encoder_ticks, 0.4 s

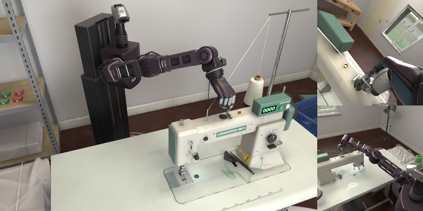R joints 115 18 -101 21 -99 77 -149, 686 -291 302, 3 -1 -100, 87 -50 3, 11, tips 13 21 104, 13 54 105, 6 37 55, -9 35 49, -18 34 45. Torso joints 507. Camera 839 -1116 876, -38 73 -57, 89 45 -2
3355,2255,896,2288,925,2929,355,11,13,21,104,13,54,105,6,37,55,-9,35,49,-18,34,45,507

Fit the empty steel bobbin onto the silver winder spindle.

3358,2267,894,2315,923,2932,370,0,13,27,104,13,49,104,6,37,55,-9,35,49,-17,34,44,507
